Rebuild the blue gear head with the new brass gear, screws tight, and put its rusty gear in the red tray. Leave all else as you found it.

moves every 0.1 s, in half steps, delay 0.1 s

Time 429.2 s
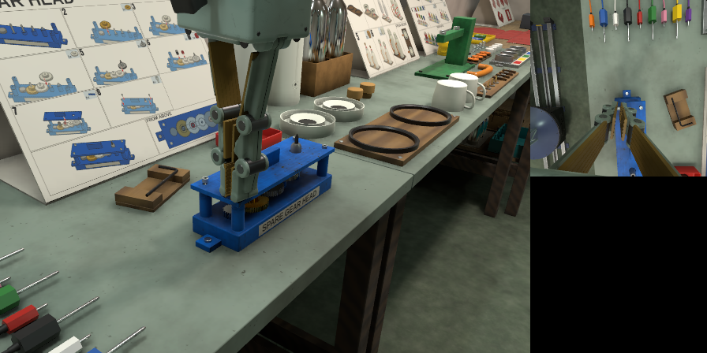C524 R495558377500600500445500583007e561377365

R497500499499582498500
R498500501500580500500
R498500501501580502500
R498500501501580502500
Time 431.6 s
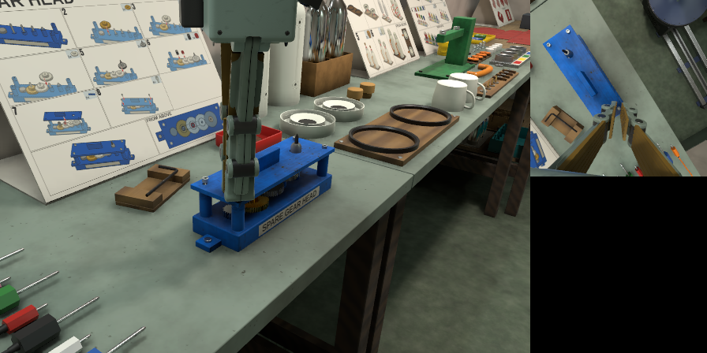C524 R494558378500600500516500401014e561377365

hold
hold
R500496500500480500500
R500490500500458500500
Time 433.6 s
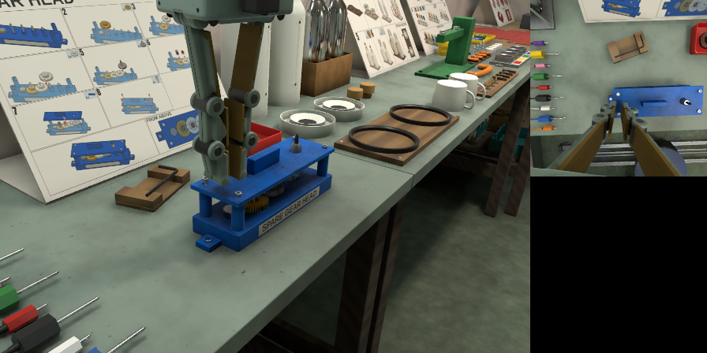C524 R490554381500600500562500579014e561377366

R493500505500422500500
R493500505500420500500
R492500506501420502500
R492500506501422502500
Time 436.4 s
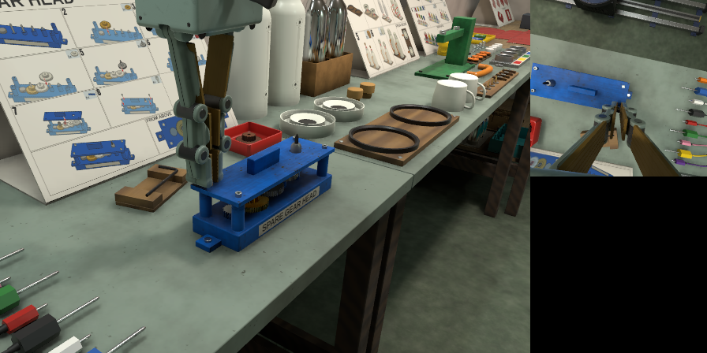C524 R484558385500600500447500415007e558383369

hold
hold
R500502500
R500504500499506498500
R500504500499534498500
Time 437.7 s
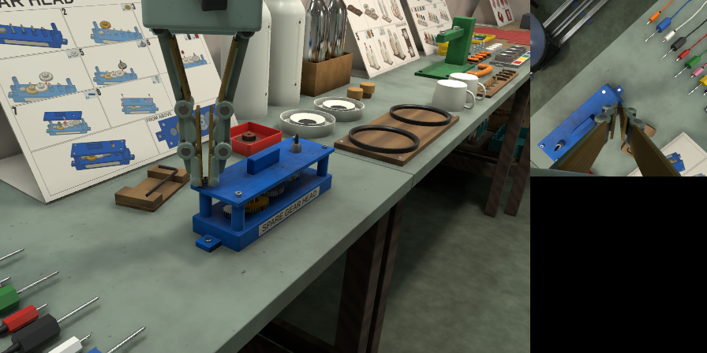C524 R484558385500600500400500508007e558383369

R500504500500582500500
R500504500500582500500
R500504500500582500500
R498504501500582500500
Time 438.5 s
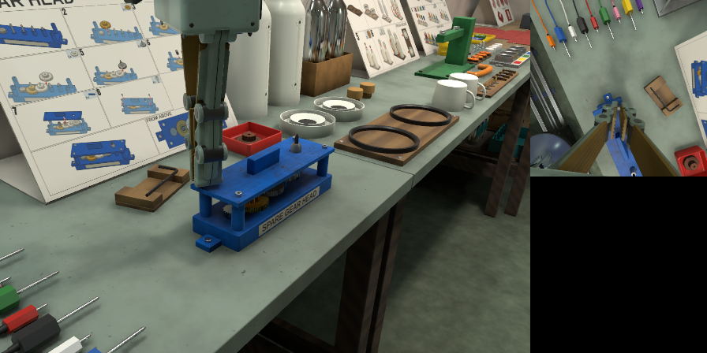C524 R484558385500600500474500597007e559383369

R498502501502582499500
R498502501500582500500
R498502501500582500500
R498502501500582500500
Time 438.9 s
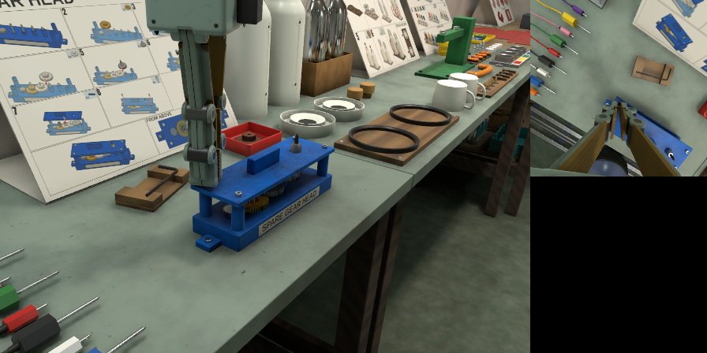C524 R484558385500600500535500594007e558383369

R498502501501582502500
R498502501501582502500
R498502501500582500500
R499502503500582500500
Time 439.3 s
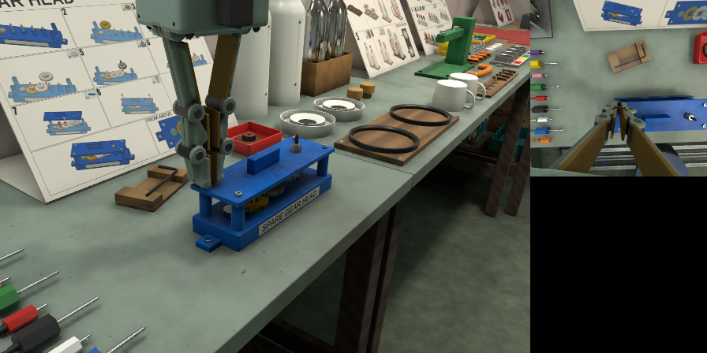C524 R484558385500600500582500557007e558383369

R499502503500582500500
R499502503500582500500
R499502503500582500500
R499502503501582502500
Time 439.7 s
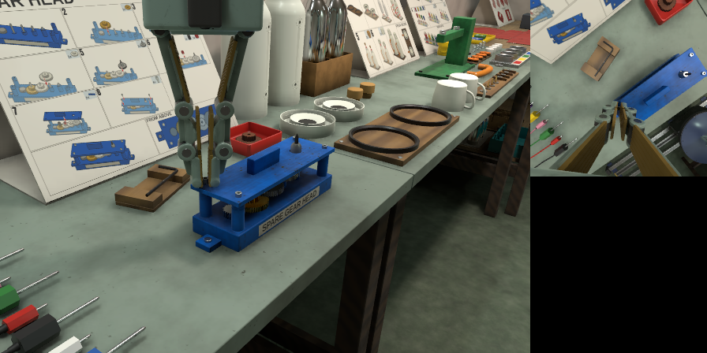C524 R484558385500600500600500499007e558383369

R499502503501582502500
R499502503500582500500
R499502503500582500500
R499502503500582500500
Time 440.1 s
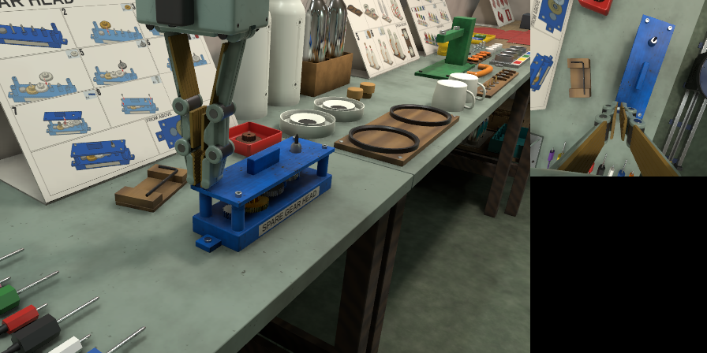C524 R484558385500600500581500442007e558383369

R501502502500582500500
R501502502500582500500
R501502502502582499507
R501502502502562499500
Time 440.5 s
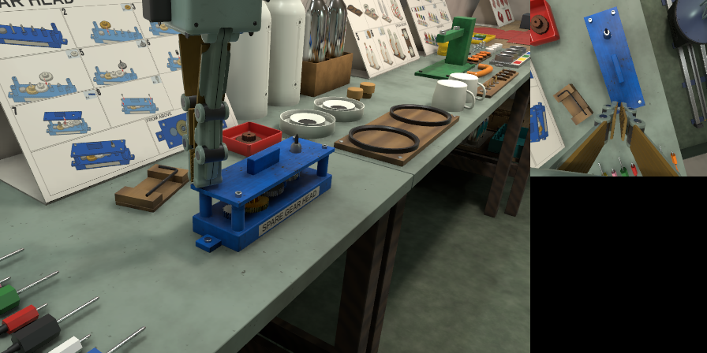C524 R484558385500600500533500406007e558383369

R501502502500528500500
R500504500500506500500
hold
hold
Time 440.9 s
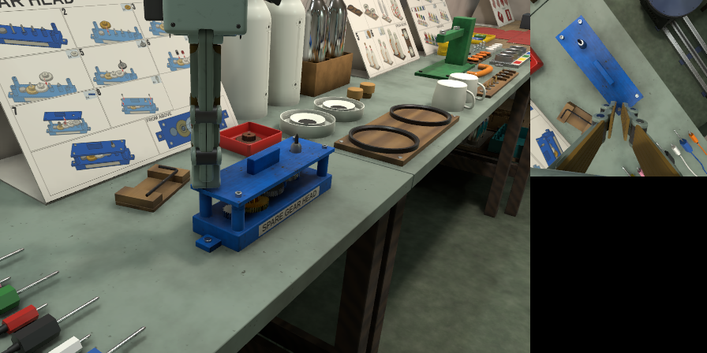C524 R484559385500600500513500401014e558383369

hold
R500500500500494500500
R500500500500466500500
R500500500500436500500
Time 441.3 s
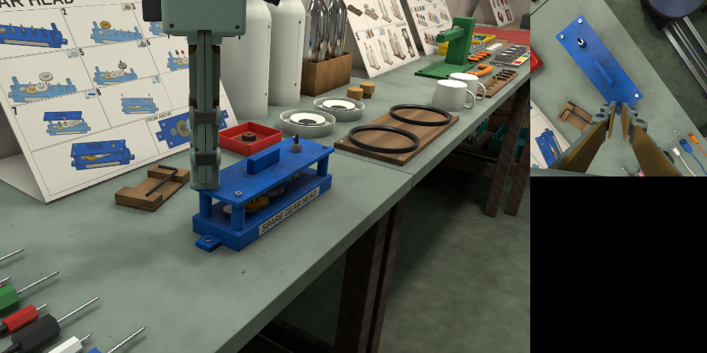C524 R484558385500600500518500402014e558383369

R500500500500420500500
R500500500500418500500
R500500500500420500500
R500500500500420500500
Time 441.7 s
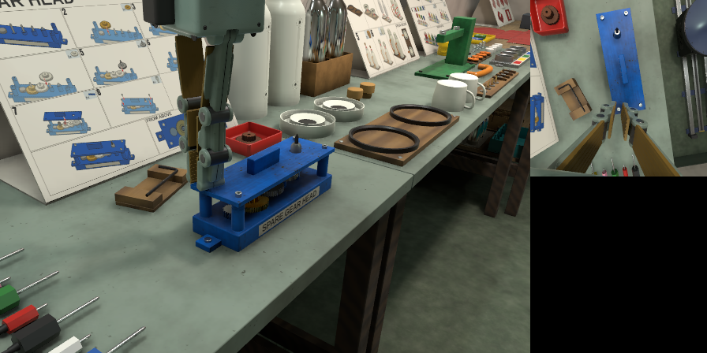C524 R484558385500600500569500428014e558383369

R500500500500420500500
R500500500500420500500
R500500500500418500500
R500498500500418500500
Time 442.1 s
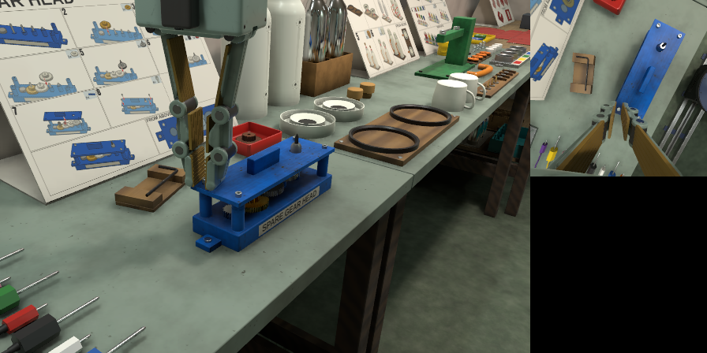C524 R484558385500600500598500481014e558383369

R500500500500420500500
R500500500500420500500
R500500500500420500500
R500500500500420500500
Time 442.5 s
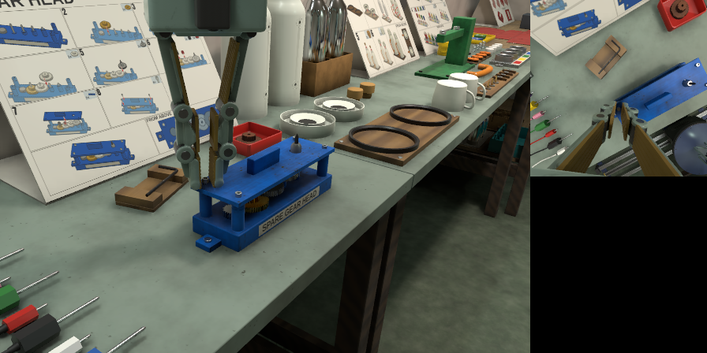C524 R484558385500600500591500541014e558383369

R500500500500420500500
R500500500500420500500
R501500502500418500500
R501500502500420500500
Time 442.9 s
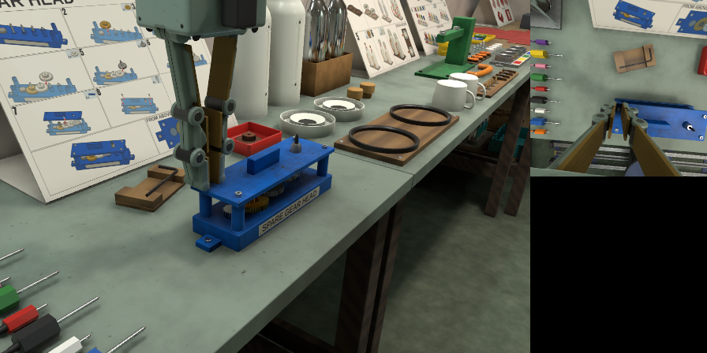C524 R484558385499600500551500586014e558383369

R500500500500420500500
R499500498500418500500
R500500500502420499500
R500500500502420499500
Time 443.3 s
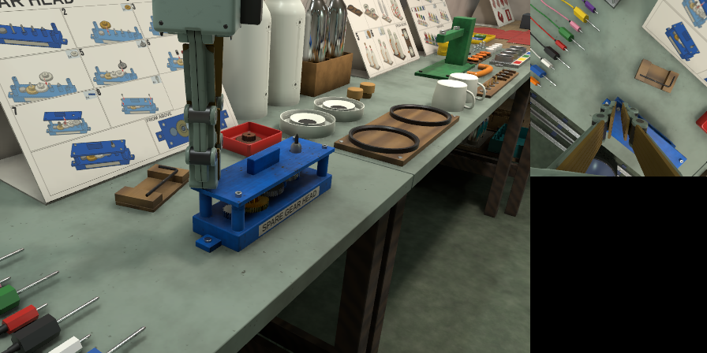C524 R484558385500600500491500600014e558383369

R500500500500420500500
R500500500500420500500
R500500500500420500500
R500500500500420500500
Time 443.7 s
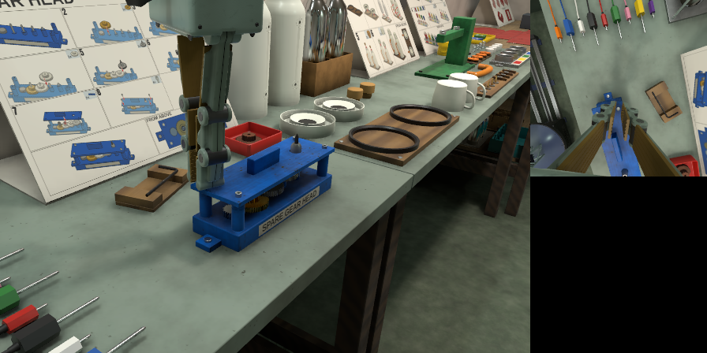C524 R484558385500600500436500577014e558383369

R498500501500420500500
R500500500500418500500
R500500500500418500500
R500500500500420500500
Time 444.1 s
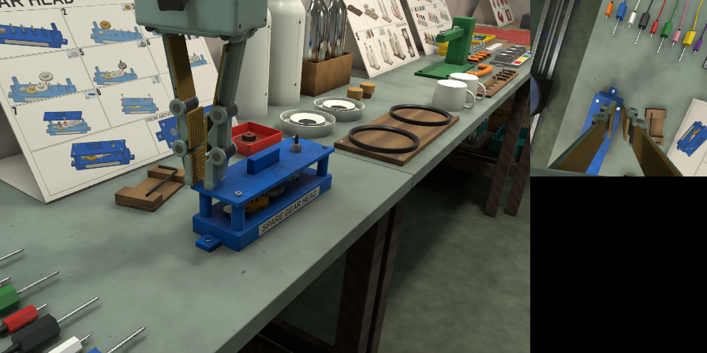C524 R484558385500600500403500526014e558383369

R500500500500420500500
R500500500500420500500
R500500500500420500500
R500500500500420500500
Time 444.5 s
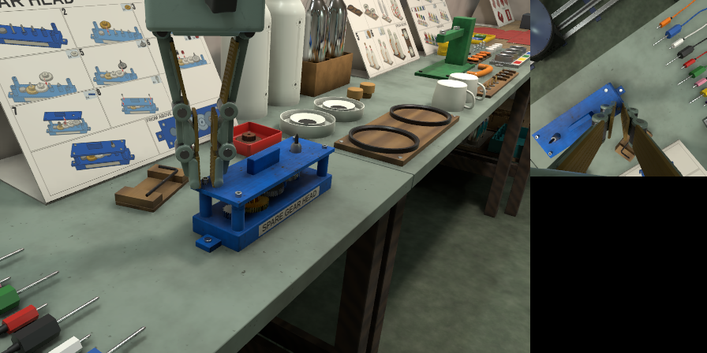C524 R484558385500600500406500465014e558383369

R500500500500420500500
R500500500500420500500
R500500500500440500500
R500500500500474500500
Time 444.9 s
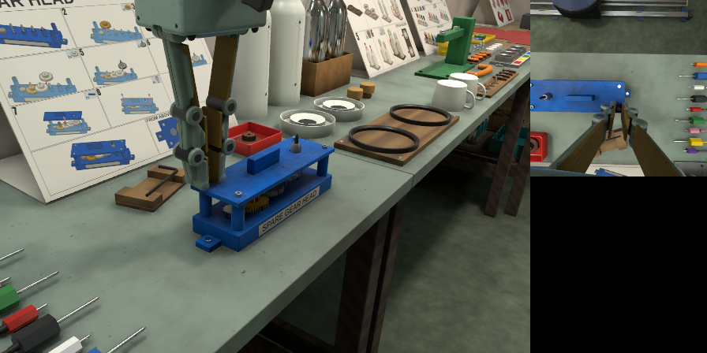C524 R484558385500600500442500419014e558383369

hold
R500500500500500500493
hold
hold
